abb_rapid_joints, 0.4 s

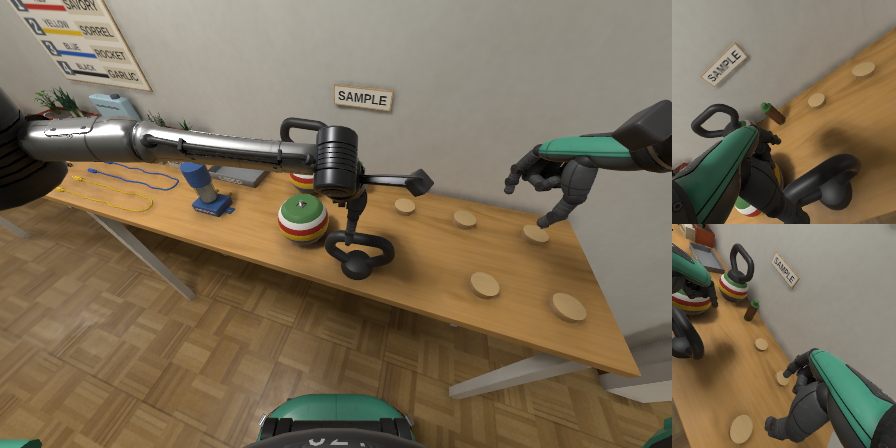R joints 121 97 -98 135 82 -71 30, 404 -305 248, 0 1 -100, 99 17 0, 41, tips 15 8 124, 15 85 125, 6 44 74, -10 40 66, -21 40 60. L joints 104 26 -100 114 57 -73 83, 462 -37 151, -1 0 -100, -98 22 1, 72, tips 15 12 123, 15 -105 124, 6 -44 75, -10 -41 66, -21 -39 59. Torso joints 248. Base. Head 0 41. Camera 135 -1 499, 67 0 -75, 0 -100 0
T_ROB_R: MoveAbsJ [121.4,97.4,-97.8,134.8,82.1,-71.1,30.3], vmax, fine, tool0;
T_ROB_R: g_MoveTo 41.0;
T_ROB_R: Set_thumb [14.9,8.3,124.1];
T_ROB_R: Set_index [14.9,85.1,125.3];
T_ROB_R: Set_middle [6.3,43.5,74.1];
T_ROB_R: Set_ring [-9.6,40.4,66.1];
T_ROB_R: Set_little [-20.9,39.5,59.7];
T_ROB_L: MoveAbsJ [104.5,25.9,-100.4,113.8,56.7,-73.4,83.1], vmax, fine, tool0;
T_ROB_L: g_MoveTo 71.8;
T_ROB_L: Set_thumb [14.9,12.1,122.8];
T_ROB_L: Set_index [14.9,-105.4,123.8];
T_ROB_L: Set_middle [6.5,-43.9,74.6];
T_ROB_L: Set_ring [-9.6,-40.7,65.9];
T_ROB_L: Set_little [-21.0,-39.2,59.5];
Set_torso [248.3];
Set_base [0.0,0.0,0.0];
Set_head [0.1,41.4];

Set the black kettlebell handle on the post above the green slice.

T_ROB_R: MoveAbsJ [127.5,98.3,-103.3,134.3,82.3,-72.4,28.1], vmax, fine, tool0;
T_ROB_R: g_MoveTo 40.5;
T_ROB_R: Set_thumb [14.9,8.4,124.1];
T_ROB_R: Set_index [14.9,85.3,125.3];
T_ROB_R: Set_ring [-9.7,40.5,65.6];
T_ROB_R: Set_little [-21.0,39.5,59.4];
T_ROB_L: MoveAbsJ [104.9,24.5,-101.0,113.3,56.8,-73.8,83.9], vmax, fine, tool0;
T_ROB_L: g_MoveTo 71.5;
T_ROB_L: Set_thumb [14.9,12.2,122.8];
T_ROB_L: Set_index [14.9,-105.4,124.0];
T_ROB_L: Set_middle [6.5,-44.0,74.0];
T_ROB_L: Set_ring [-9.6,-40.7,66.0];
T_ROB_L: Set_little [-21.6,-39.1,59.5];
Set_torso [249.5];
Set_base [0.1,0.0,0.0];
